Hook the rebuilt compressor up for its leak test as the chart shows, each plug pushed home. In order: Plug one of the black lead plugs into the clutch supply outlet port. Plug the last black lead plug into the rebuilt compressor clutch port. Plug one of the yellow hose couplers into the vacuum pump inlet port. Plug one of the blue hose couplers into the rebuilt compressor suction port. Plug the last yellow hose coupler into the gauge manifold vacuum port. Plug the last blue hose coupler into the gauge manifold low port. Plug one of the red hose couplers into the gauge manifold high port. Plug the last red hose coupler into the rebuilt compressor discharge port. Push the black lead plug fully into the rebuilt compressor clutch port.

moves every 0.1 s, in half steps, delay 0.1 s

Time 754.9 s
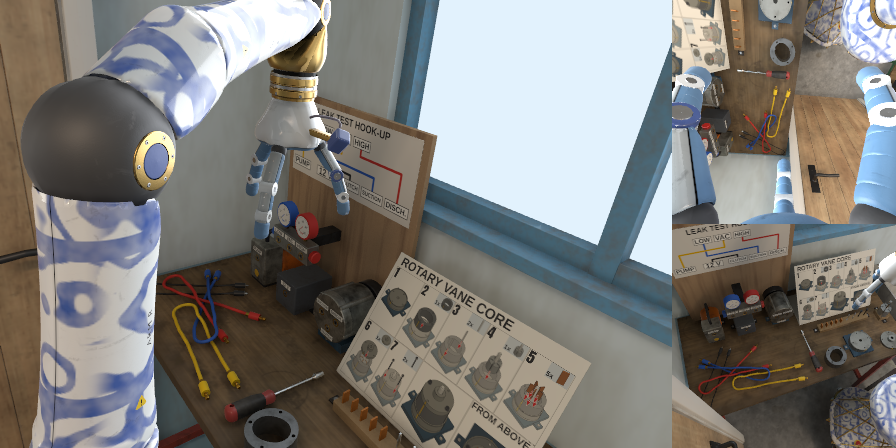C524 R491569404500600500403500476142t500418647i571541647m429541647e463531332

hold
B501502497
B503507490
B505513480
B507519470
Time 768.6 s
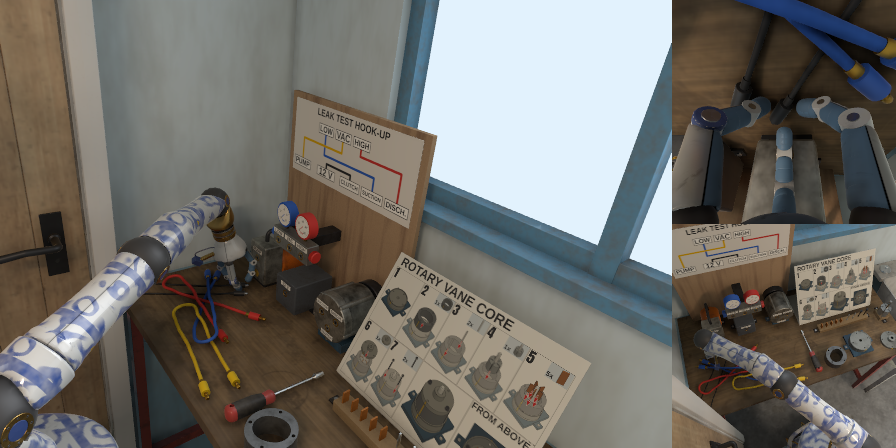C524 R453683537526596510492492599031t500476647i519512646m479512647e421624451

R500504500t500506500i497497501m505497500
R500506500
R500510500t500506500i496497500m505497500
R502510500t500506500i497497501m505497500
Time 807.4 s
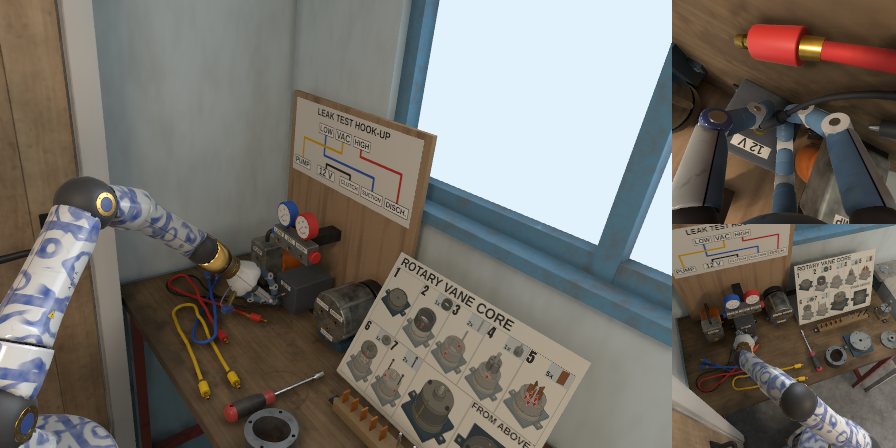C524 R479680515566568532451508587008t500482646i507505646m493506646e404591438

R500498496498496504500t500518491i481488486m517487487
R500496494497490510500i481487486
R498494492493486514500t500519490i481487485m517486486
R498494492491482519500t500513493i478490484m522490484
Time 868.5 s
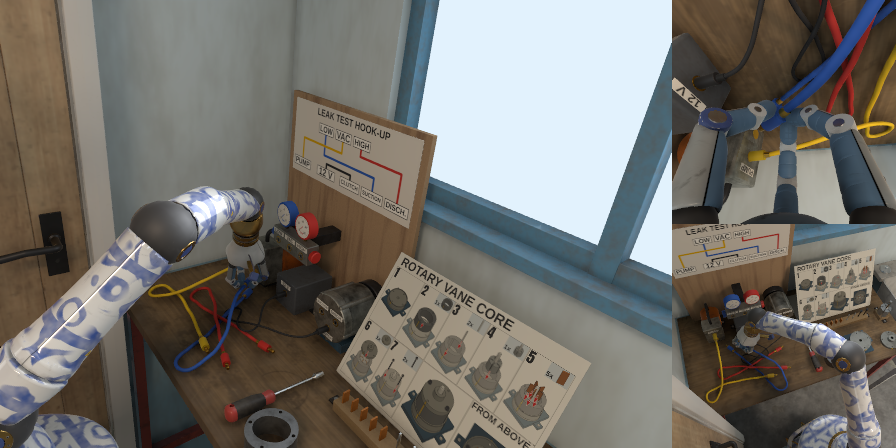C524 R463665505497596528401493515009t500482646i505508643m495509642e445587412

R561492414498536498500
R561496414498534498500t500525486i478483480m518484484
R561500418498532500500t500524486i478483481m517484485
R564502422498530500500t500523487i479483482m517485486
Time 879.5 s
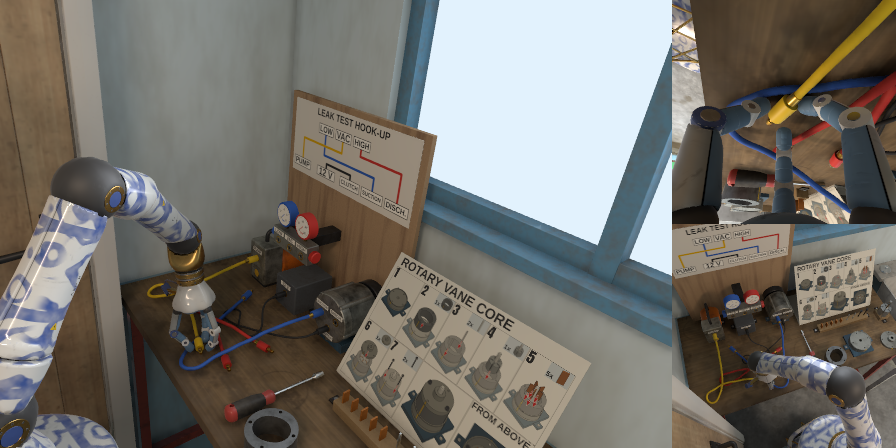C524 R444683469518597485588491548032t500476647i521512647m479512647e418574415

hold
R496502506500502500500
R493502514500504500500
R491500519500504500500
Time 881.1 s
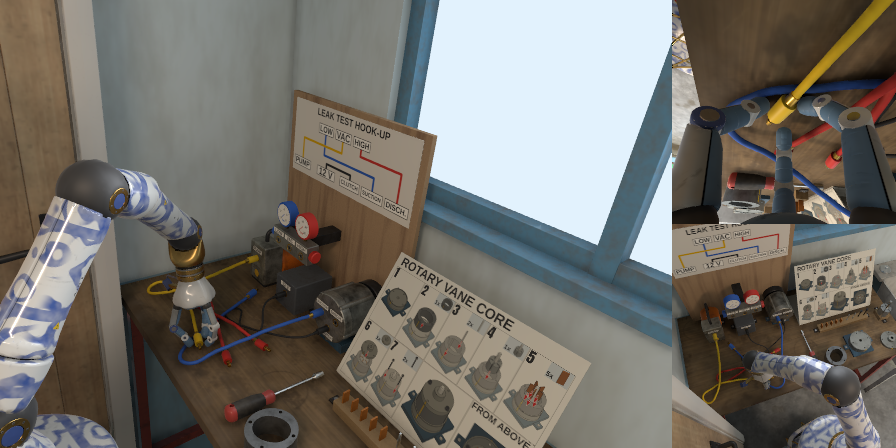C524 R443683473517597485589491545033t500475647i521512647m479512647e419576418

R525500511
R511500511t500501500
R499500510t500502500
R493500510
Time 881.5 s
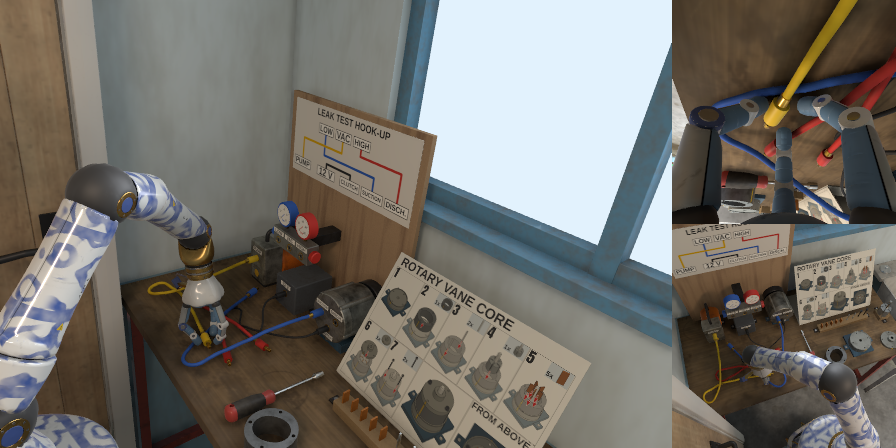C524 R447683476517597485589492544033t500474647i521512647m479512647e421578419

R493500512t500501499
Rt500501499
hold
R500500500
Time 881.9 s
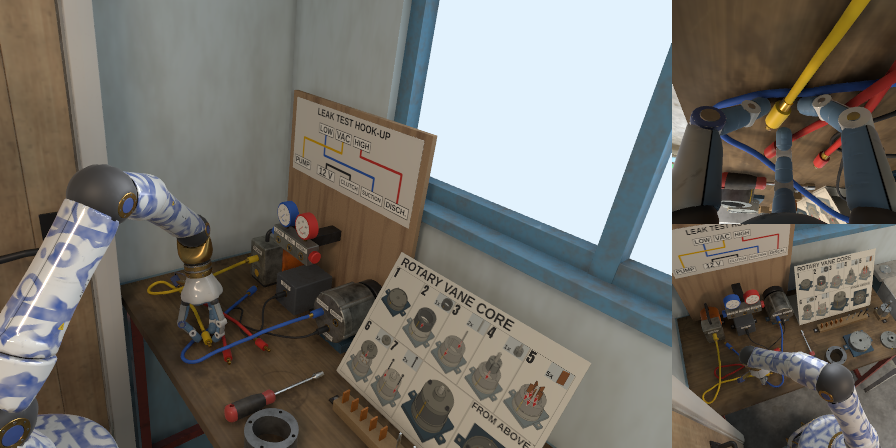C524 R446683478517597485589491544032t500476646i521512647m479512647e420579420

hold
hold
hold
R498502502500492500500t500502501i497498500m503498500
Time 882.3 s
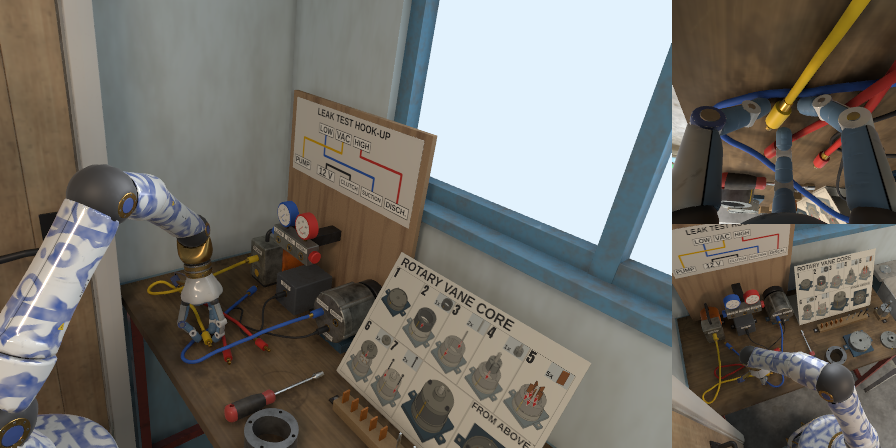C524 R446683478517597485589491544032t500476646i521512647m479512647e420579421

R496504504500486500500t500504501i495497500m504497500
R498504504500488500500t500505500m504497500
R500506504t500506500i495497500m505498500
R500508502t500506500i495497500m505498500
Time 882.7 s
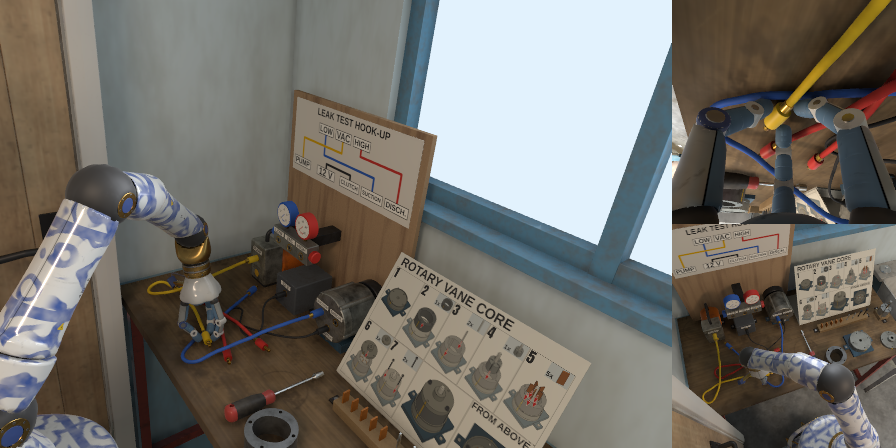C524 R446684478518597486586492551024t500479647i516510647m483510647e420578420

Rt500500499i496497500m500500499
Rt500504498i497498498m504497498
Rt500507497i493495496m508494496
Rt500511496i490493494m512492494
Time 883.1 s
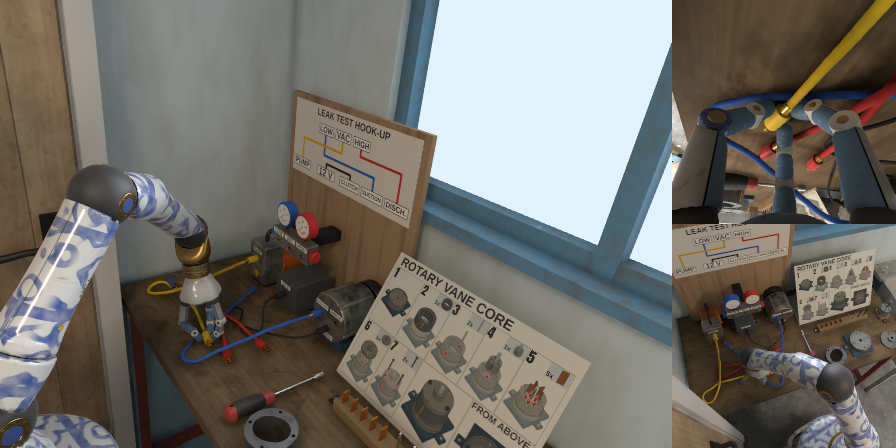C524 R445684478518597487586492551019t500481647i513508647m484510647e420579421

Rt500511496i489493494m512492494
Rt500511496
hold
hold
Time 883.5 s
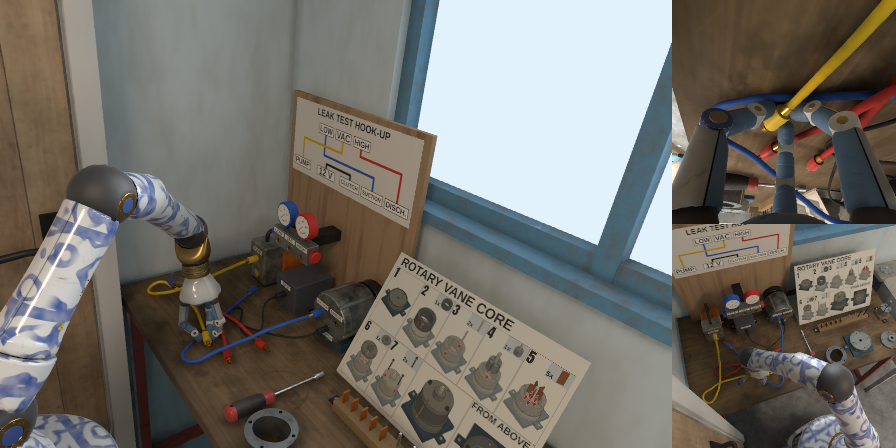C524 R445684478518597486586492551015t500482647i511508646m489509645e420579421

hold
hold
hold
hold
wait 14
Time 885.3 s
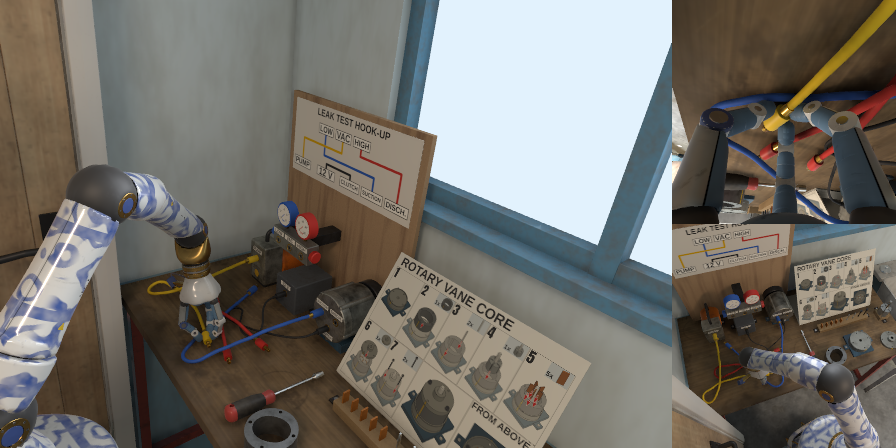C524 R445684478518597486586492551015t500482647i511508646m489509645e420579421

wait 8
R502498500
R502488500t500519491i482487488m517487489
R502470500500492500500t500528483i471481476m528481477
R500452500500482500500t500526486i475483480m523483482
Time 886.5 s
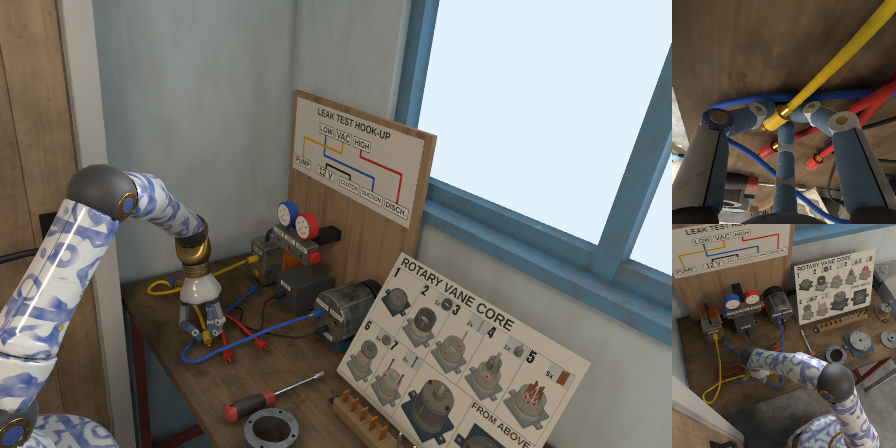C524 R446683478518597486586492551013t500482647i510508645m491509644e420578420

R500440500500466498500m519484484
R502434500498454498500
R506436504498446498500t500527484i475483478m520483482
R513444509498442498500t500530481i472481474m523481478
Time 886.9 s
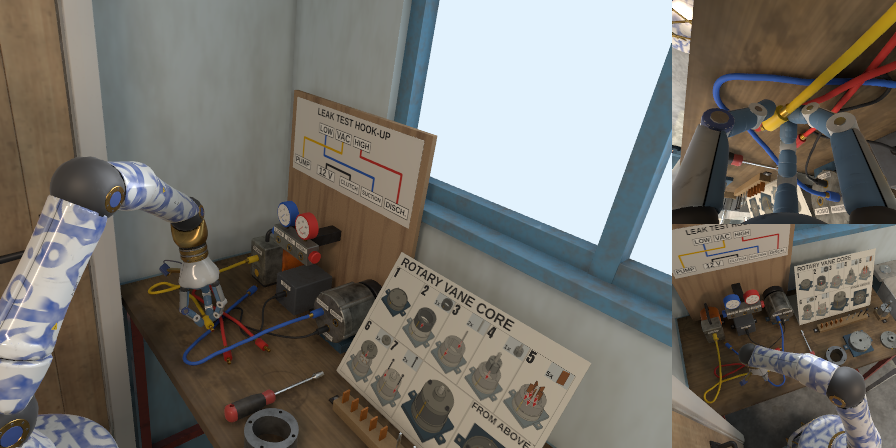C524 R446671478521597490571491570010t500482647i508508645m495508643e418573414

R519452515498440498500t500533479i469479470m526479474
R523456519498440498500t500534477i468478468m527479472
R525460523498442498500
R527464522498442498500
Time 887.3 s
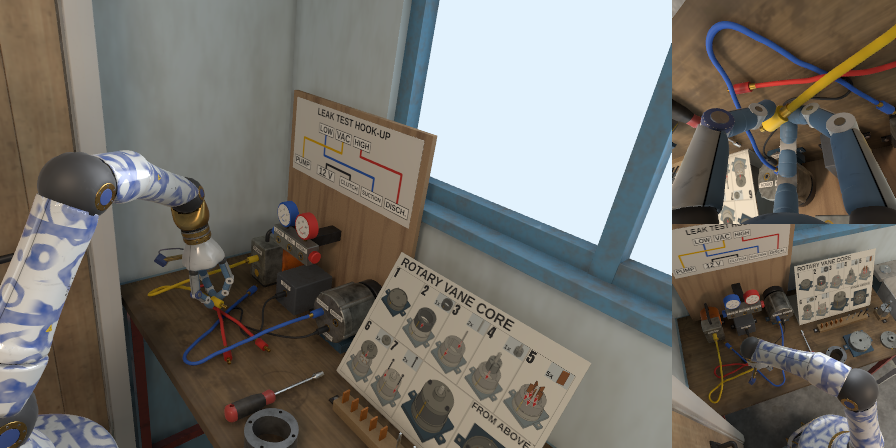C524 R450660482525597499534492594009t500482647i508508645m496508643e418571408

R529468524500440498500
R531468524500440498500
R534470526500442498500
R534472526502442496500
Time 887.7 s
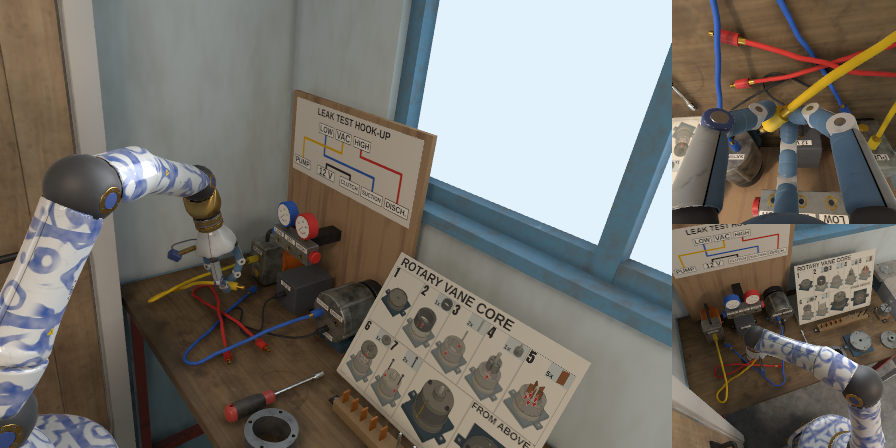C524 R456653487524597508491494599009t500483647i508508645m496509642e421571406

R536472528502440496500
R538472530502440498500e542516500
R546474535502442498500
R550476537502444496500
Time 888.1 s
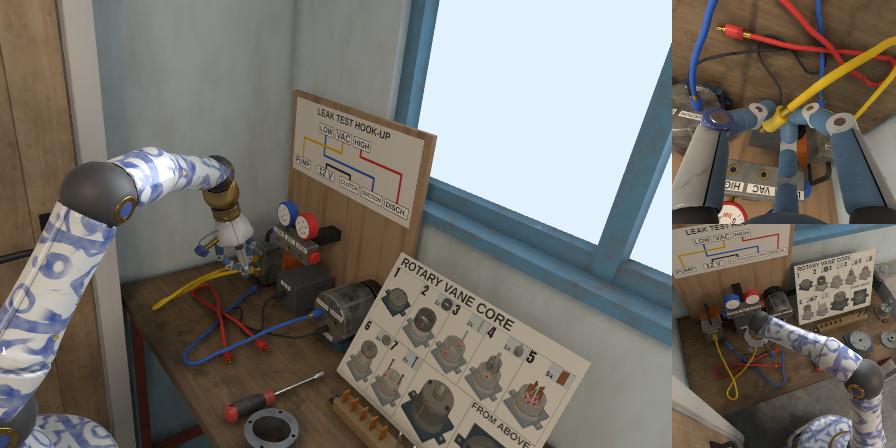C524 R463647494520596518449494586009t500483646i508508645m496509642e428573406

R546482537502454498500
R544488534502466498500
R534494526502480498500
R525498519
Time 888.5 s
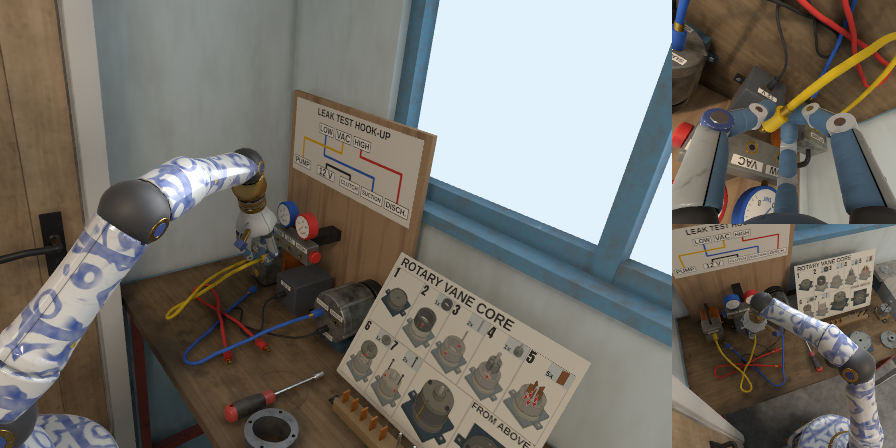C524 R473643502514596525423495563009t500483646i508508645m496509642e437580410

R513500509500500500500
R504500504
hold
hold
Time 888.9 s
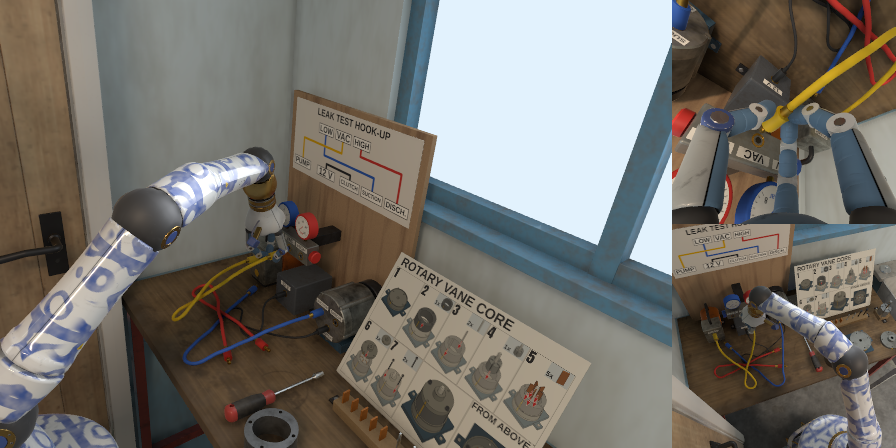C524 R477642504513596525421495561009t500483646i508508645m496509642e439583413

hold
R500498502
R502498506500504502500
R503498510498506502500
R501496512498504502500
R501496512498504502500
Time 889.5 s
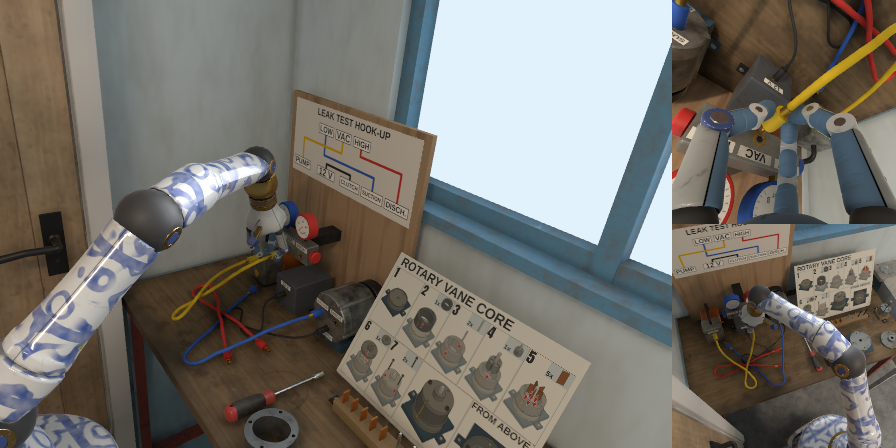C524 R477642505513596524423495563009t500483646i508508645m496509642e440585415

R503498510498506502500
R503498510498506502500
R503498510500504500500
R506498508500502500500
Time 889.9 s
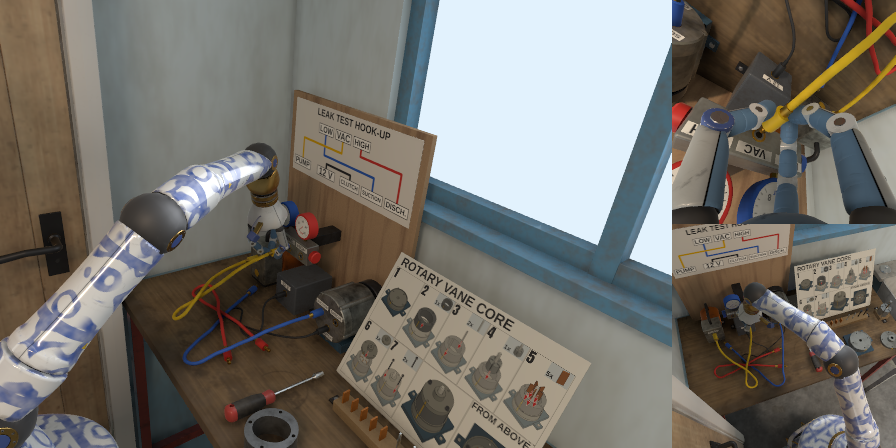C524 R477642508513597523425494566009t500483646i508508645m496509642e440588418

R506498508
R508500508
R508500508
R508498506
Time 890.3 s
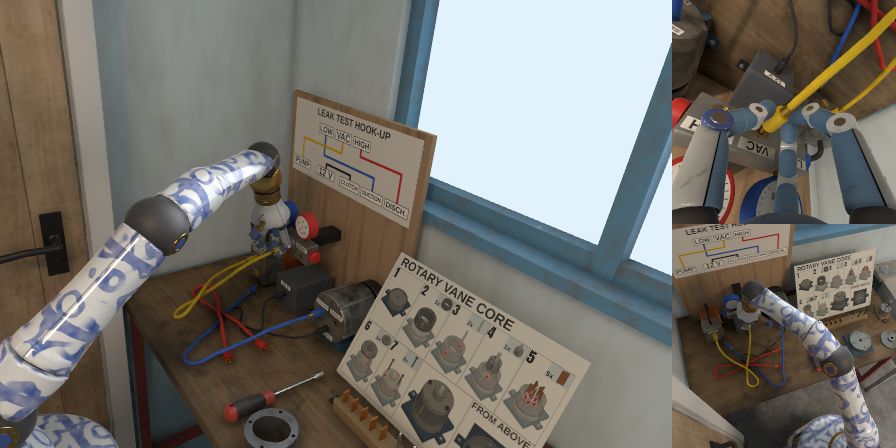C524 R479642510513597522426494567009t500483646i508508645m496509642e440590421

hold
hold
hold
hold
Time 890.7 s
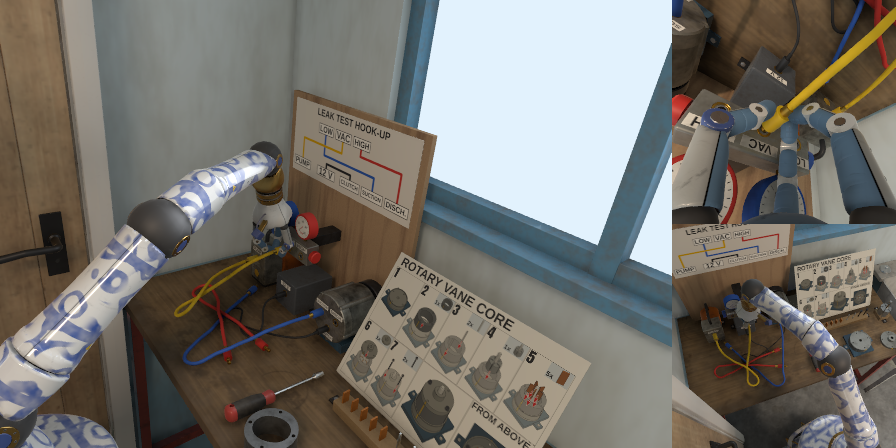C524 R480642510513597522426494567009t500483646i508508645m496509642e440591422

R502500502506500494500
R502500502509500487500
R504498502511500485500
R506498504511500487500
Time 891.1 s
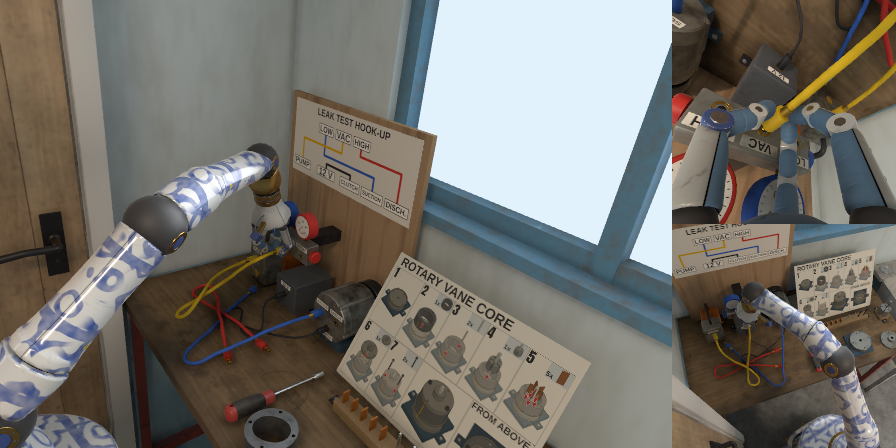C524 R480642510517595526426495567009t500483646i508508645m496509642e439588419

R510498507506500496500
R513496509500500502500
R519498515498500502500
R521498515
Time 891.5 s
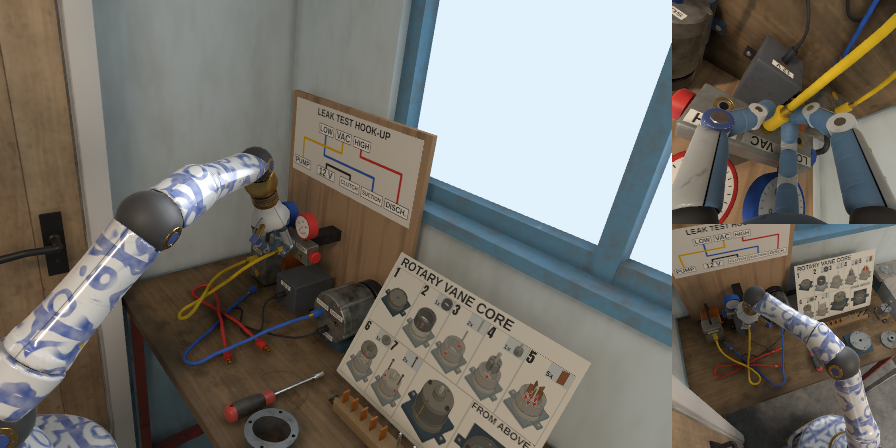C524 R481642511521594529426496567009t500483646i508508645m497509642e439587418

R519498513
hold
R506500506
R502500500
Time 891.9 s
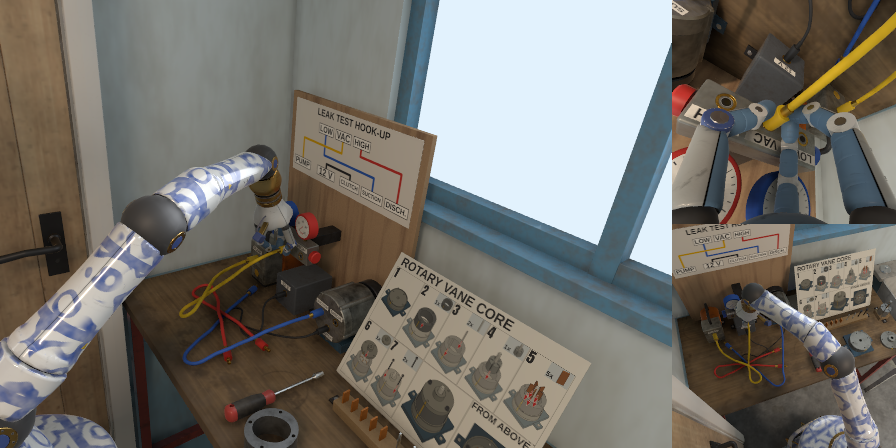C524 R482642512520594528426496567010t500483646i509508645m497509642e440589420

R498500498
R498500496
hold
R498498498
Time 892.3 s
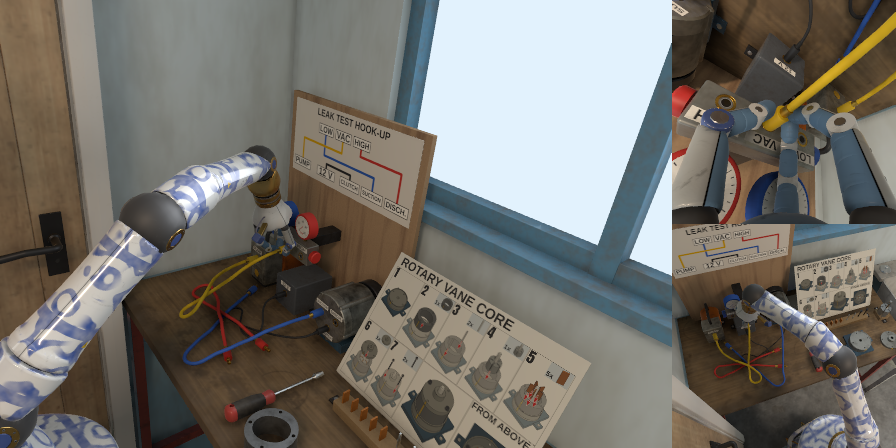C524 R482642512521594528426496567009t500483646i508508645m497509642e439587419

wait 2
Rt500530481i471480473m524482478
Rt500517490i486488488m510490491
Rt500500498i505500499m491502502
Rt500494500i513504502m484506504
Rt500493501i515504503m482506505
Rt500494501i514504503m483505505
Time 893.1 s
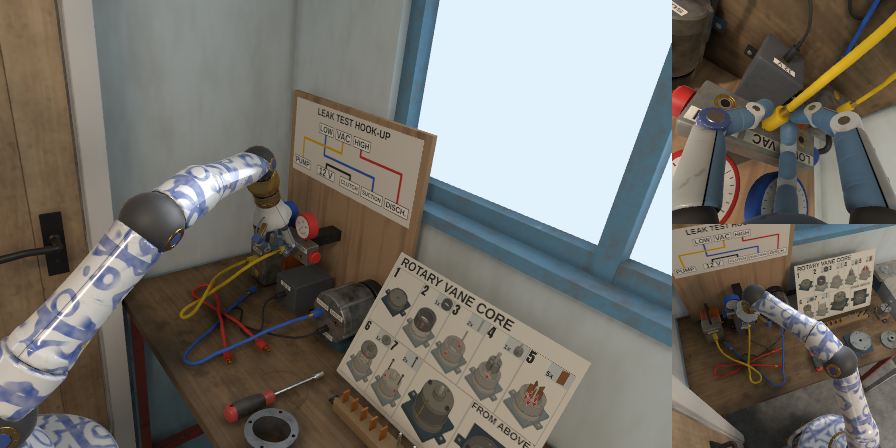C524 R481642512521594529426496567017t500479646i512510644m491511643e439587418

Rt500498500i505502501m484503504
Ri499500500m484502503
R500498500t500501500m483502503
R496490496t500501500m483502503
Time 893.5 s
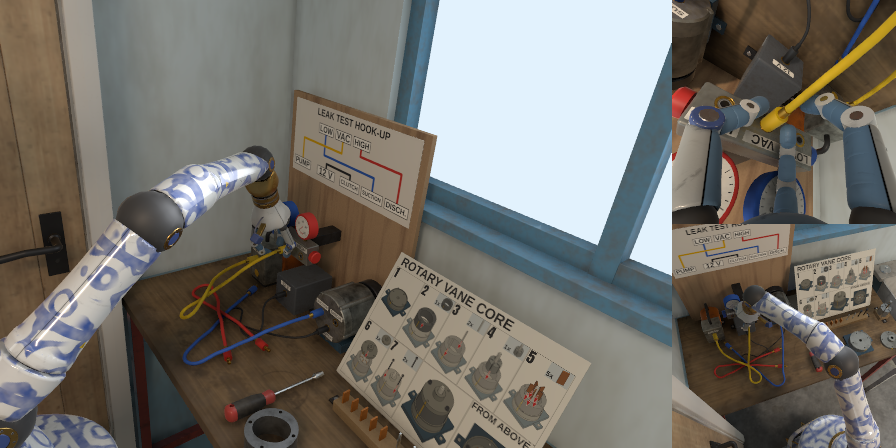C524 R481642511521594529425496567031t500475647i523513647m485514645e439586418

R487478491m483501503
R479468485m485499502
R463464488500496502500m492498501
R442462503498490504500m506498499
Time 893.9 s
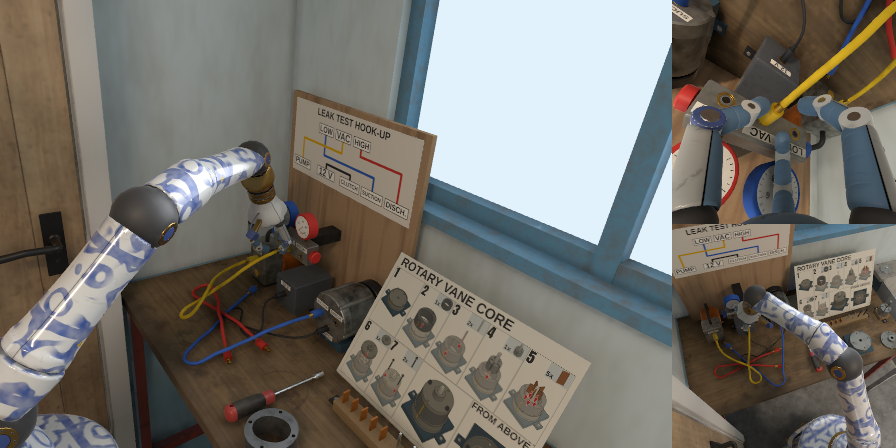C524 R478638509521593529426496567039t500476647i521512647m469514648e437583415

R432476530496484504500m511499498
R433502562496476506500
R450536565496472508500
R469572548496470508500
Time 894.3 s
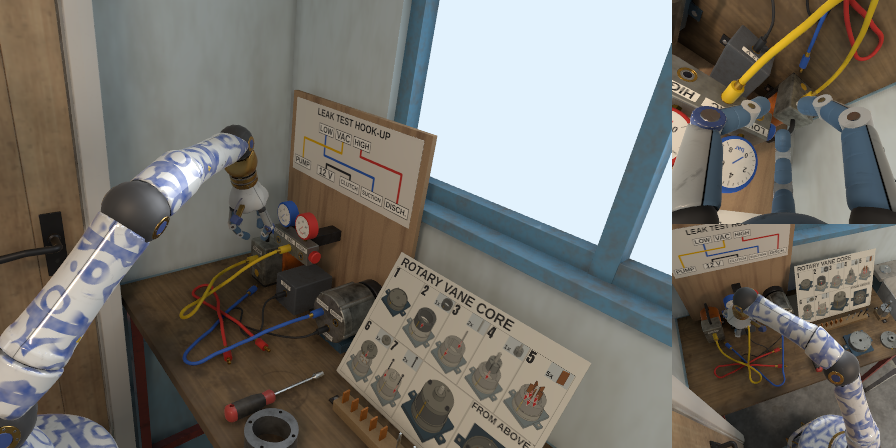C524 R466633513516594529420495560035t500476647i521512647m476513647e434585420

R485594525498474506500
R495604510498480504500
R498604502500488504500m501500500e532524498
R500598500500494502500
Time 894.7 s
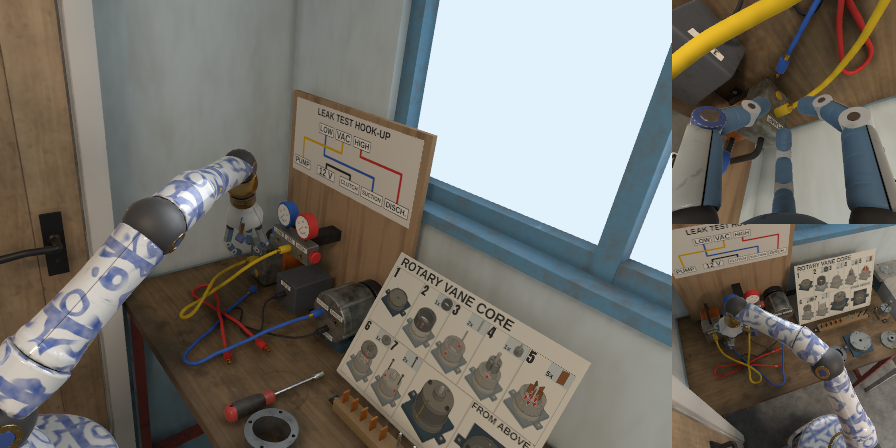C524 R460649523505596529410492542033t500476647i521512647m478512647e438593426

R500582500
R494568502
R494552504
R494536506
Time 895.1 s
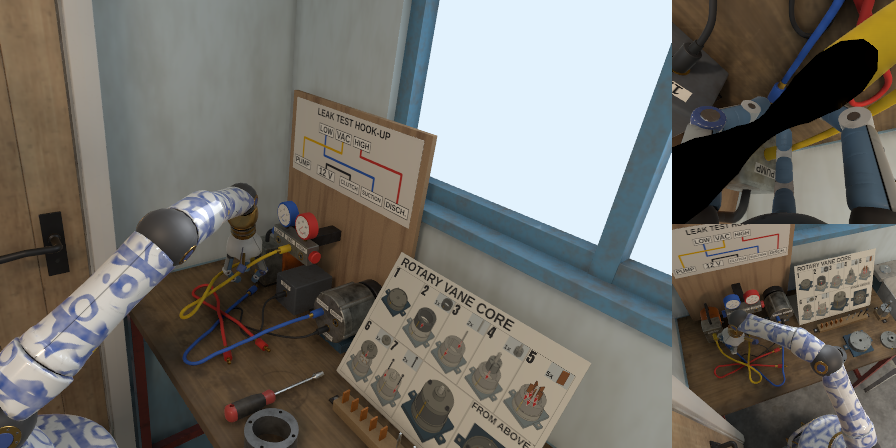C524 R460671523503596528408491539033t500476647i521512647m479512646e442598427

R496522506
R498508502
hold
hold
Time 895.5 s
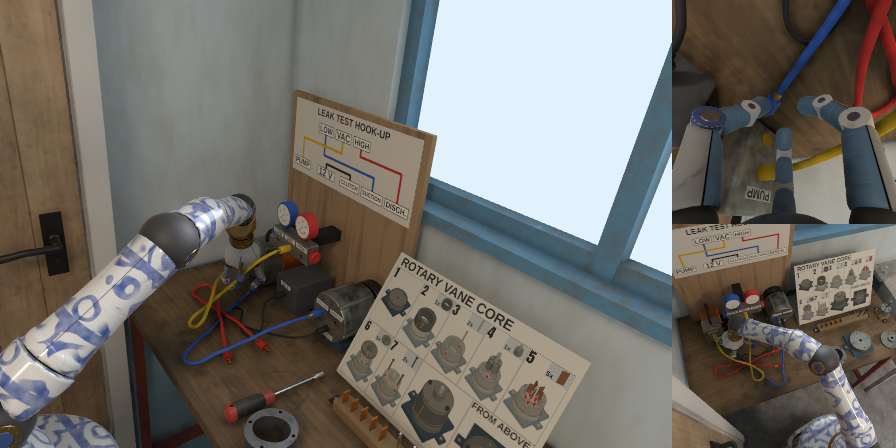C524 R459676524503596528408491539032t500476647i521512647m479512646e442599428

hold
R500500500
hold
R500502498
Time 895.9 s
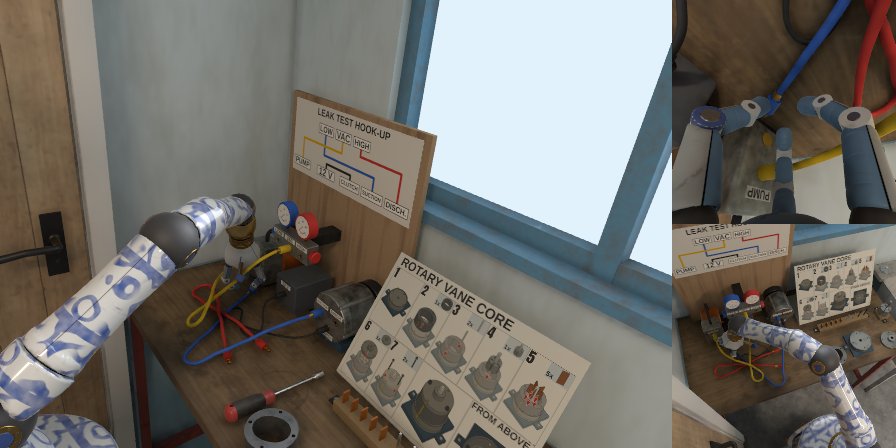C524 R459676524503596529408491539032t500476647i521512647m479512646e442599428

R500514494
R500524492498498502500
R500528494498496502500
R500528496
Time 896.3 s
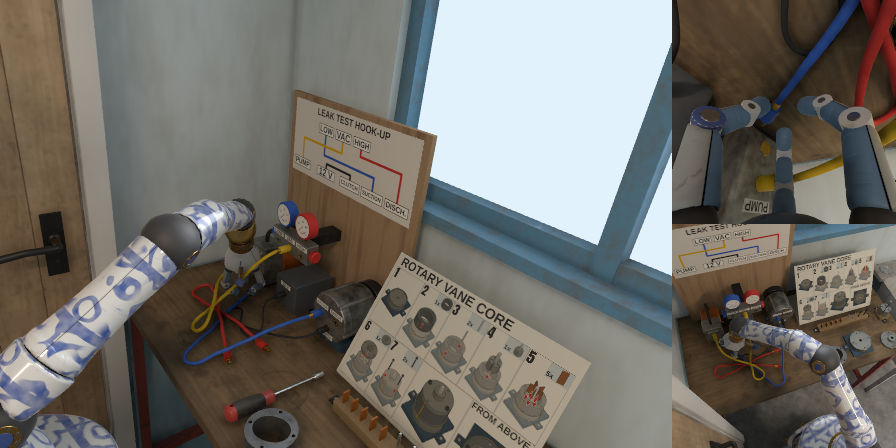C524 R459680523502596528408491538032t500476647i521512647m479512646e443600428

R500522498
R500514500
R498508500
hold
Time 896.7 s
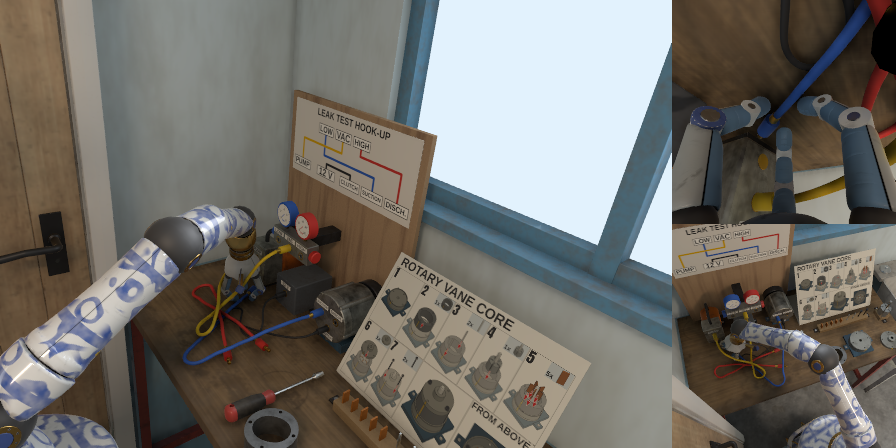C524 R459684523502596528408491537032t500476647i521512647m479512646e443601429

R500502500
hold
Rt500504500i498499500m503498500
Rt500505500i496498500m504497500
R502504500t500505500m504497500
R500506500t500505500i497498500m504498500
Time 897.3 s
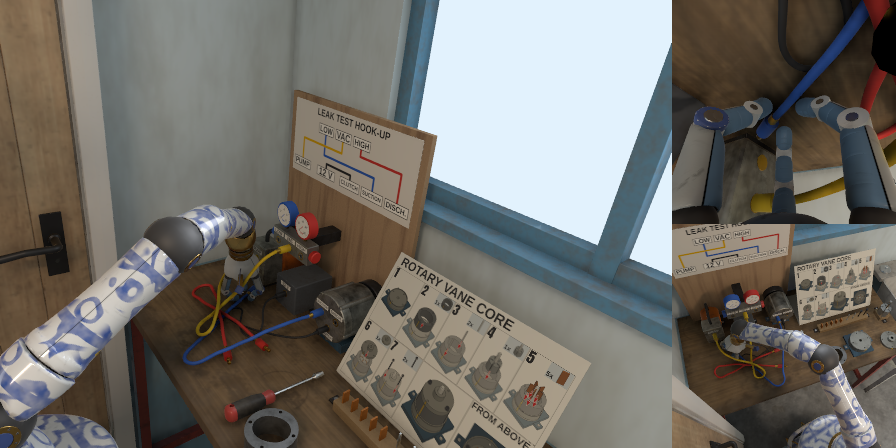C524 R459684523502596527408491537027t500479647i518511646m481511647e443601429

Rt500505500i497498501m504498500
R500506502t500505500i497498501m504498500
Rt500505500i497498501m504497500
Rt500505500i497497500m504497500
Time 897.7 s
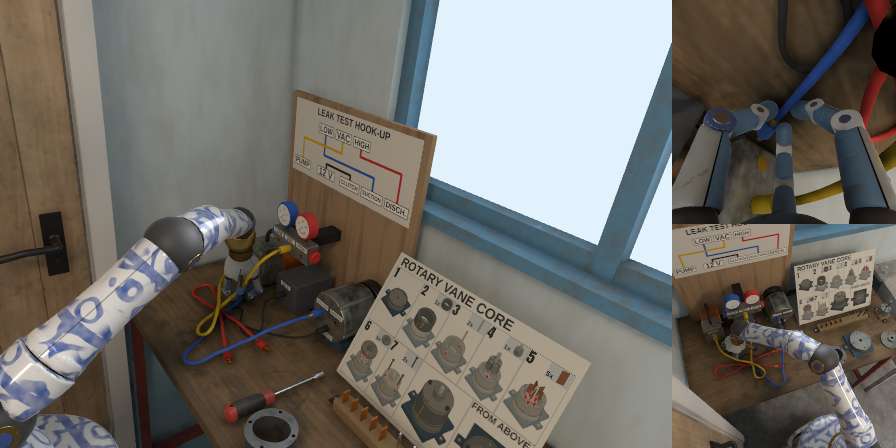C524 R459684522502596527408491537017t500484647i514509646m485509647e443602429

Rt500505500i496497500m504497500
R500508500t500506500i496496500m505497500
R500508500t500501499i499498500m506496499
R498504496m507495498
